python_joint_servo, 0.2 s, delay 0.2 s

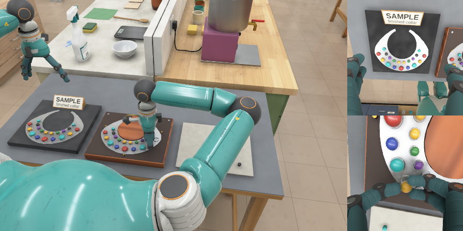R joints 112 58 -68 121 98 -93 73, 408 -86 48, 0 0 -100, 96 29 0, 9, tips 0 -14 129, 12 11 130, -12 13 131. L joints 142 84 -88 92 -65 105 -50, 499 304 231, 0 0 -100, 0 -100 0, 126, tips 0 75 145, 12 -74 147, -12 -74 147. Torso joints 372. Base. Camera -206 -265 757, 73 11 -67, 15 -99 0
right.servo_j([1.956, 1.005, -1.181, 2.117, 1.706, -1.625, 1.269])
right.gripper.move(0.009)
right.move_thumb(0.000, -0.014, 0.129)
right.move_index(0.012, 0.011, 0.130)
right.move_middle(-0.012, 0.013, 0.131)
left.servo_j([2.476, 1.462, -1.538, 1.603, -1.143, 1.835, -0.867])
left.gripper.move(0.126)
left.move_thumb(0.000, 0.075, 0.145)
left.move_index(0.012, -0.074, 0.147)
left.move_middle(-0.012, -0.074, 0.147)
torso.move(0.372)
base.move(0.000, 0.000, 0.000)

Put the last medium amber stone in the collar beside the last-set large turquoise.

right.servo_j([1.946, 1.003, -1.185, 2.120, 1.693, -1.618, 1.267])
right.gripper.move(0.007)
right.move_index(0.012, 0.010, 0.130)
right.move_middle(-0.012, 0.012, 0.130)
